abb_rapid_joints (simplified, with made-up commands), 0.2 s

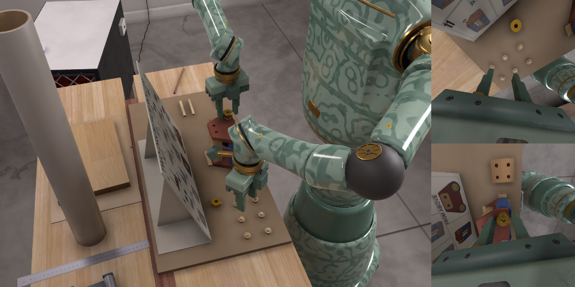R joints 87 34 -103 119 -131 94 -36, 355 -112 150, 0 0 -100, -100 -9 0, 36. L joints 87 39 -108 108 103 -84 40, 412 175 114, 0 0 -100, -82 -57 0, 40. Torso joints 442. Base. Camera 679 791 959, -21 -68 -70, -94 33 -3
T_ROB_R: MoveAbsJ [86.7,33.8,-102.6,119.0,-130.9,94.1,-36.1], v10, fine, tool0;
T_ROB_R: g_MoveTo 36.2;
T_ROB_L: MoveAbsJ [87.3,39.5,-108.2,107.6,102.6,-84.1,40.2], v10, fine, tool0;
T_ROB_L: g_MoveTo 40.1;
Set_torso [442.3];
Set_base [0.0,0.0,0.0];

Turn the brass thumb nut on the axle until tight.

T_ROB_R: MoveAbsJ [90.8,32.8,-107.2,119.1,-127.2,89.4,-61.7], v100, fine, tool0;
